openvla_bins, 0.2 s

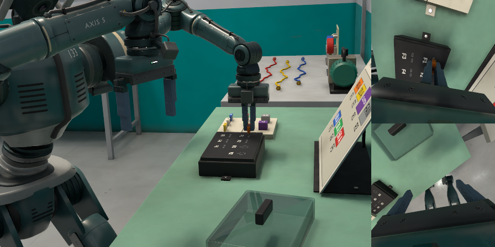R -69 -13 961, 6 96 27, -65 24 -72, 110. L 182 8 1438, 5 96 27, 97 2 -25, 8. Base. Camera 486, -6 -96 -27

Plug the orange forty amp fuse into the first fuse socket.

128 128 128 128 128 128 255 128 131 129 128 128 128 0 128 128 128
